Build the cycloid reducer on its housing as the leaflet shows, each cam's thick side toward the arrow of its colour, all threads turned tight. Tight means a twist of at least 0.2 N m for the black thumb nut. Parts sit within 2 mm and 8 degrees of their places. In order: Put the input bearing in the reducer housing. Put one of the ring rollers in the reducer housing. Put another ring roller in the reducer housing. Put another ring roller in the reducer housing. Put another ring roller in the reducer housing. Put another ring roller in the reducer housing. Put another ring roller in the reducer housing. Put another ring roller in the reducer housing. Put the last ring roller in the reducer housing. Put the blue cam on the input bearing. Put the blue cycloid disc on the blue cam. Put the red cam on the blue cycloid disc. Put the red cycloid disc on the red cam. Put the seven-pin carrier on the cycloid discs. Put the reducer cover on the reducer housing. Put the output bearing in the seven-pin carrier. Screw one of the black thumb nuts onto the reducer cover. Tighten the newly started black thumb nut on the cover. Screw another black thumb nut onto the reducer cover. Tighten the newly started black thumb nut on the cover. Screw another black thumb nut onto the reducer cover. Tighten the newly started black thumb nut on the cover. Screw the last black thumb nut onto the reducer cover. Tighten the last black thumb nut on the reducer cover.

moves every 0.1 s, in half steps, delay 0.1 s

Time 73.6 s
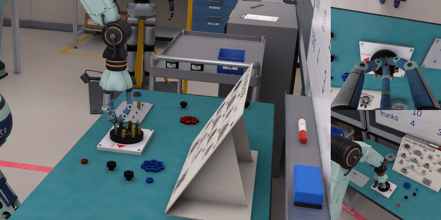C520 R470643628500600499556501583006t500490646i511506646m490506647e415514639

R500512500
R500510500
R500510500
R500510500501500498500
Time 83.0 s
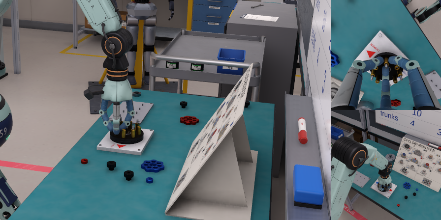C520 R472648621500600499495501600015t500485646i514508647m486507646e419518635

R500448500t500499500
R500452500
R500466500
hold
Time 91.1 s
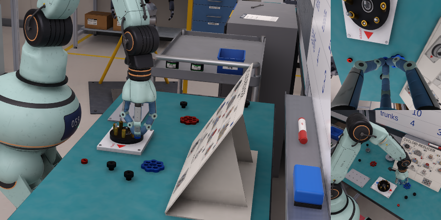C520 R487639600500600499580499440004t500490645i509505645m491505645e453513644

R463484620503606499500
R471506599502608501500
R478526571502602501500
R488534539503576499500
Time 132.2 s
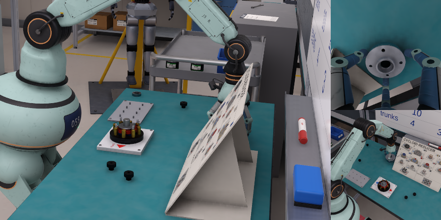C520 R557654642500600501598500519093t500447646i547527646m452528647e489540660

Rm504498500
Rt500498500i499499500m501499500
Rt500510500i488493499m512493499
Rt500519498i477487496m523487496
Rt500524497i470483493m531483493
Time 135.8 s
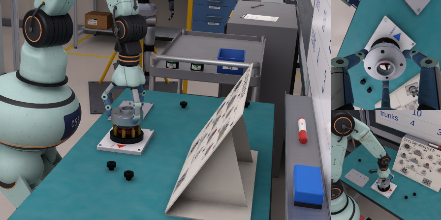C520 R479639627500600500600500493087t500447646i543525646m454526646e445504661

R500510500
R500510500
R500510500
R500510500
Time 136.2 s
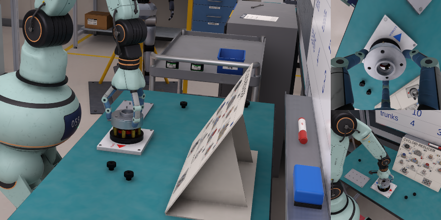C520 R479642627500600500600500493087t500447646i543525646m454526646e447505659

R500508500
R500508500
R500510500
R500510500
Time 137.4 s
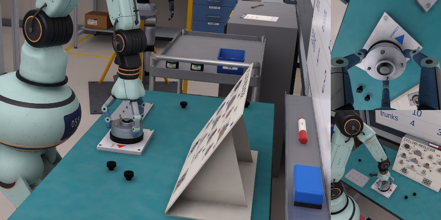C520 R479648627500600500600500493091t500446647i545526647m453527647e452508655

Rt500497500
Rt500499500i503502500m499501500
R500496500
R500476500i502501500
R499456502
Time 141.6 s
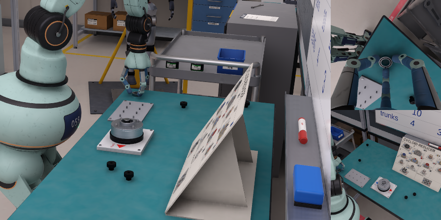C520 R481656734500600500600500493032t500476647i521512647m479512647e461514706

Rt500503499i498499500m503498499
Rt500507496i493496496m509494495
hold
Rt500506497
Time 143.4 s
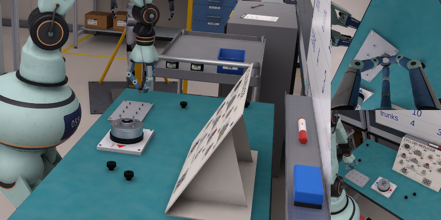C520 R488641699500600501600500493019t500483646i516508646m485509646e449504684

R506476366
R497474361
R489476363
R480476367
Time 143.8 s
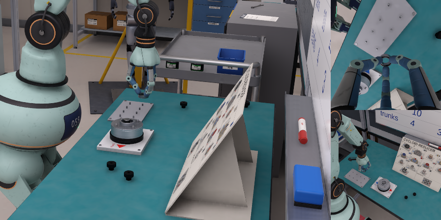C520 R489636670500600502600500493019t500483646i516508646m485509646e442501675

R474476365
R470482368
R470490375
R474502396
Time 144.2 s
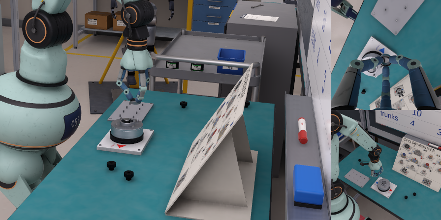C520 R483631642501600502600500493019t500483646i516508646m485509646e438500670

R478514419497502501500
R488526451
R495530478
R500518493
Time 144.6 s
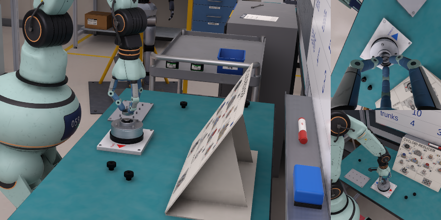C520 R479635627501600501600500492019t500483646i516508646m485509646e442502663

Rt500508496i488495494m512493494
R500500500497500501500t500506497i491496495m509495495
hold
hold
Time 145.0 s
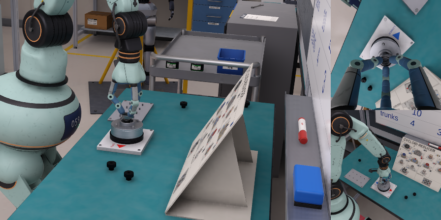C520 R479636627500600500600500492019t500483645i516508646m485509646e444503662

hold
R498502499
R496504500
R496504500
R498504499
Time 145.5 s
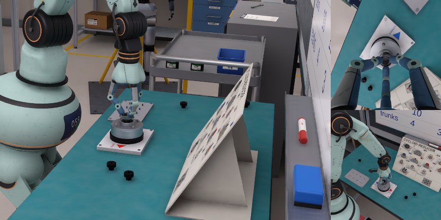C520 R479637627500600500600500492019t500483645i516508645m485509646e444503662

R500506500
R500510500
R500512500
R500510500
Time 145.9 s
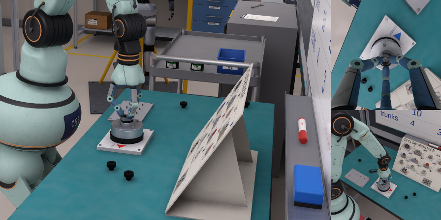C520 R479638627500600500600500492019t500483645i516508645m485509646e445504661

R500510500
R500512500t500506497i490495495m510494494
Rt500503499i493497497m506495497
R500502500t500498500i499500499m500499499
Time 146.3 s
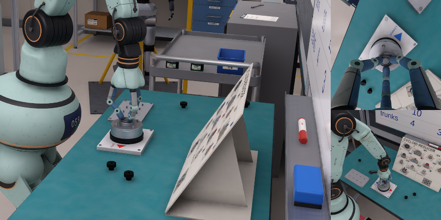C520 R479641627500600500600500492019t500483645i517508645m485510646e446505660

Rt500494501i503503501m496502501
Rt500494501i504504501m495503501
Rt500496501
Ri502501501
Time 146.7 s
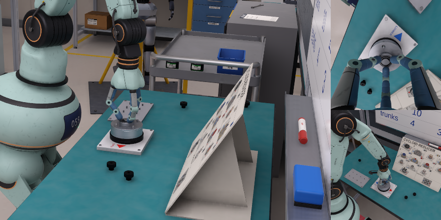C520 R479641627500600500600500492026t500478646i518510646m482511646e446505659

hold
hold
R500486493
R497474482500498500500t500498500i501501500m499500500
R492480455500492500500
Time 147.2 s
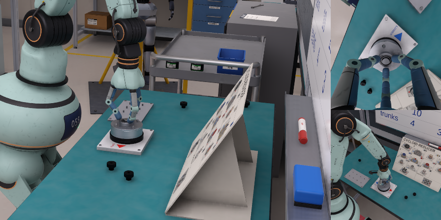C520 R479640626500600500600500492030t500477646i520512647m480512647e446504660

R489496426500484500500
R486510398502474501500
R485520381500466500500
R483526378497466501500
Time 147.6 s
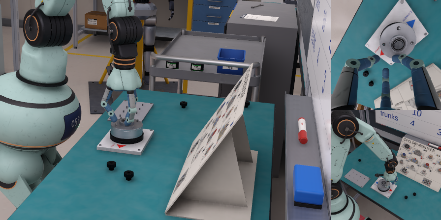C520 R477638611500600501600500504033t500475646i521512647m479512647e446506653

R483528380497466501500
R486528398497464501500
R489530421497466501500
R492532451497474501500
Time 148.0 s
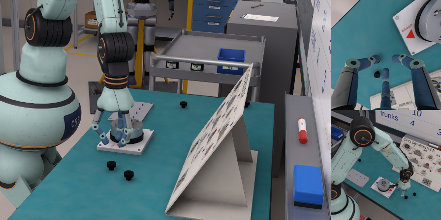C520 R473644586500600501595500530033t500475646i521512647m479512647e449515637

R497528477498484499500
R500516493
hold
R499500502499500502500
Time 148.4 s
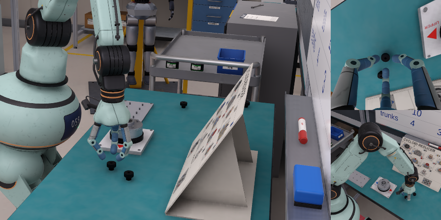C520 R472649579500600501590499543033t500475646i521512647m479512647e451520630

hold
hold
R500508500
R500518500
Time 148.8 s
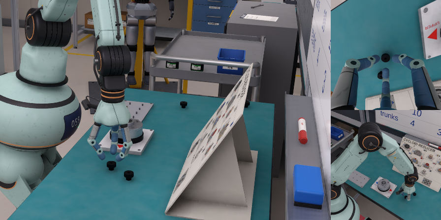C520 R472649579500600500590500543033t500475646i521512647m479512647e451520630

R500522500
R500522500t500504500i495497500m504498500
R499520502
R500516500t500504500i495497500m505498500
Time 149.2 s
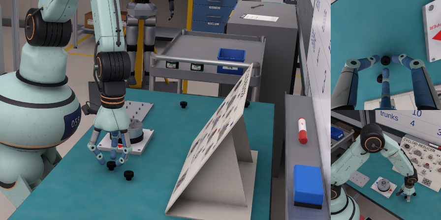C520 R472653579500600500590500543031t500476646i521512647m480512647e452522628

R502508501t500504501i495497500m505498500
Rt500504501i495497500m505497500
Rt500502499i497498498m503498498
Rt500507496i491495495m510494495
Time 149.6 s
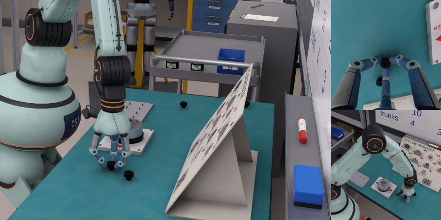C520 R472656580500600500590500543022t500480648i516509648m484510647e453523627

Rt500513493i485491490m516491490
Rt500514493i483490490m517490490
R500498500
R499482506i484491491m516489490
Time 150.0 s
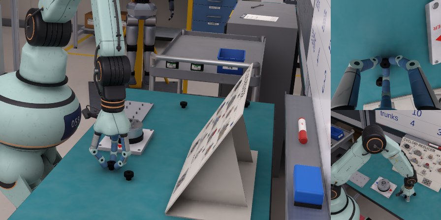C520 R472656580500600500590500543019t500481646i514508646m485510646e453523627

R499466518500496500500
R500456547500474500500
R500450574500446500500
R500450598500422500500m515488490
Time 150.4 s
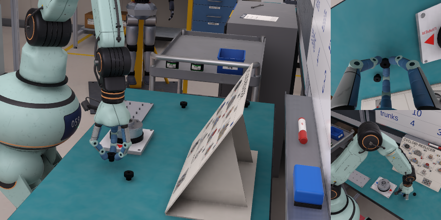C520 R472648587500600500583500555019t500481646i514508646m486510646e450515637

R499454607502406501500
R499460607502398501500
R499466599502396501500
R499476583502396501500
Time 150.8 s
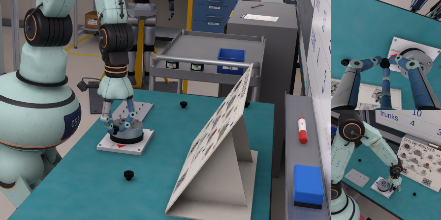C520 R472639610500600499527501596019t500481646i514508646m485509646e444505655

R500490566502400501500
R500504542502424501500t500514493m514488491
R499514521503454499500
R499512506503478499500
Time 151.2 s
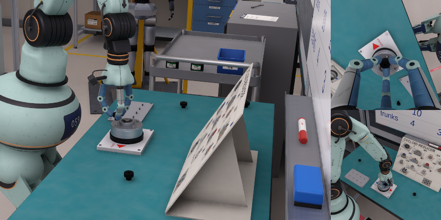C520 R472637622499600499468501595019t500481646i514508646m485509646e442503660

hold
R500500500
Ri486491492m515488491
hold
hold
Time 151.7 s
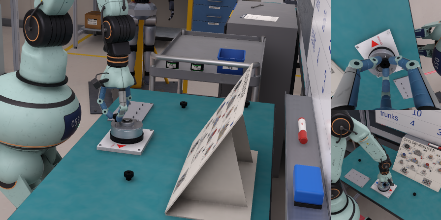C520 R471639622500600500459500591019t500481646i514508646m485509646e443503660

R500500500500502500500
R498502499500504500500
R496504500500506500500
R497504501
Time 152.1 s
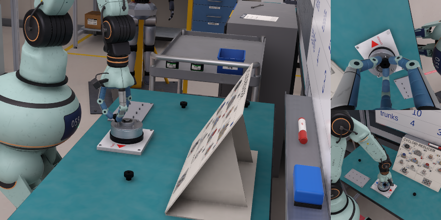C520 R471639622500600500460500592019t500481646i514508646m485509646e443503659

R500504500
R500506500
R500508500m514487490
R500508500
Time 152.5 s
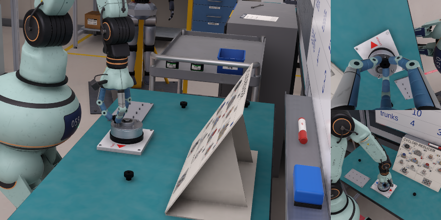C520 R471640622500600500462500592019t500481646i514508646m485509646e443504659

R500506500
hold
hold
R501500498500550500500
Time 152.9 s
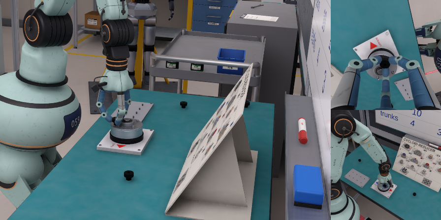C520 R471641622500600500461500592019t500481646i514508646m485508646e444504658

R501502498500600500500
R501502498500618500500
R501500498500618500500
R501500498500618500500
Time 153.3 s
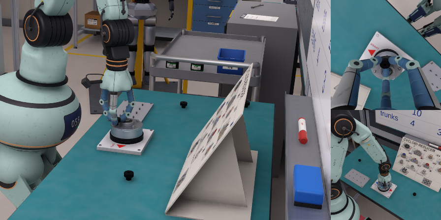C520 R471641622500600500520500598019t500481646i514508646m485509646e444504658

R499500497500620500500
R498500499500620500500
R498500499500620500500
R498500499500618500500
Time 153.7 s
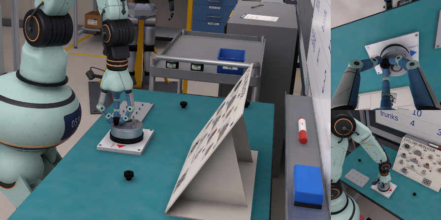C520 R471641622500600500589500546019t500482646i514508646m484509646e444504658

R498500499500620500500
R497500498500620500500
R496500500501618498500
R496500500501620498500
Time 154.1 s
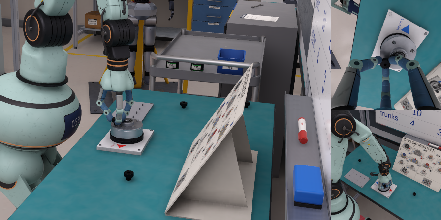C520 R472641622500600500591500459019t500482646i514508646m485509646e444504658

R496500502502620501500
R496500502502620501500
R496500502500618500500
R496500502500618500500
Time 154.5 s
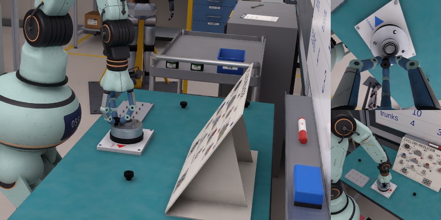C520 R472641622500600500524500403019t500482646i515508646m485509646e444504658

R498500503500618500500
R498500503500618500500
R498500503500618500500
R498500503500618500500
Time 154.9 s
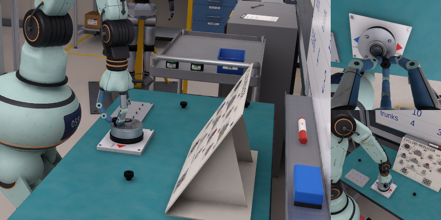C520 R471641622500600499431500427019t500482646i515508646m485509646e444504658

R499500502501620498500
R501500503501620498500i484492491m513486491
R501500503502620501500t500510495i487494494m511490494
R501498503502620501500t500504498i496498498m504496498
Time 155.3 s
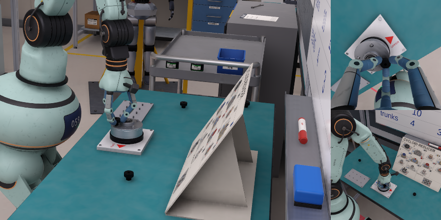C520 R471641622501600500400501497019t500482646i515508646m485509646e444504658

R501496503500604500500t500499500i501500500m499501500
R500494500500520500500t500497500i503501500m497501500
R500492500500428500500m497501500
R500494500500388500500
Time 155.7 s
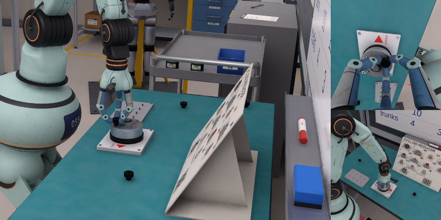C520 R471641622500600500415500553023t500479646i518508647m484510646e444504658

R500498500500380500500t500501500i500501500
R500500500500380500500t500501500i502502500m499501500
R500500500500380500500
R500500500500382500500t500499500
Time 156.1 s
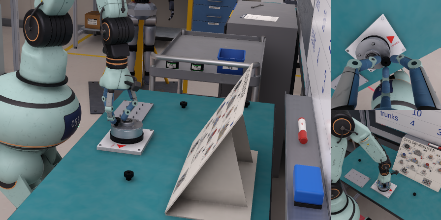C520 R471640622500600500405500470026t500479646i519510647m482510646e443504659

R500500500500382500500i501501500m499501500
R500500500500382500500t500498501
R500500500500382500500i500501500
R500500500500380500500
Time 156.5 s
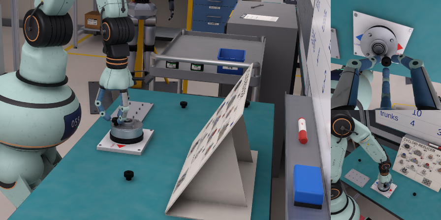C520 R471640622500600500475500403029t500477646i520511647m481512646e443504659

R500502500500382500500m499500501
R500500500500382500500
R500500500500382500500
R500500500500382500500
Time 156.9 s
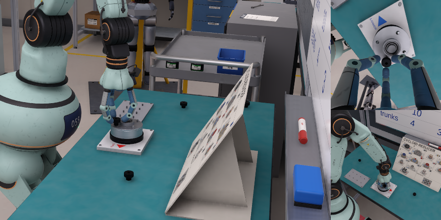C520 R471640622500600500560500420030t500477647i520512647m480512647e443504659

R500500500500380500500
R500500500500382500500
R500500500500382500500
R500500500500382500500
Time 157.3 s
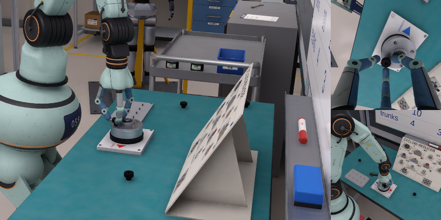C520 R471640622500600500599500486031t500477647i520512647m480512647e443504659

R500500500499380502500
R500500500499382502500
R500500500500380500500
R500500500500380500500
